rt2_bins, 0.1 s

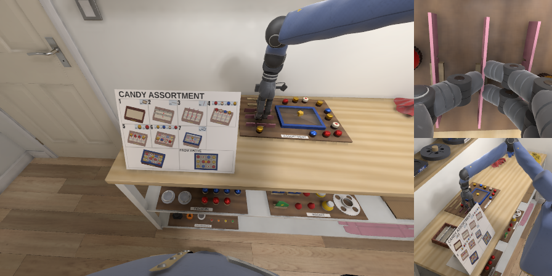R 776 -184 39, -10 -1 -99, -99 -4 10, 0, tips 0 -11 176, 15 9 177, -15 9 178. Base. Camera 135 4 554, 66 8 -75, 11 -99 0

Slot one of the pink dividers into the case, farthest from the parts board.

0 128 130 139 126 128 123 255 128 128 128 128 128 128 128 128 128 128 128 128
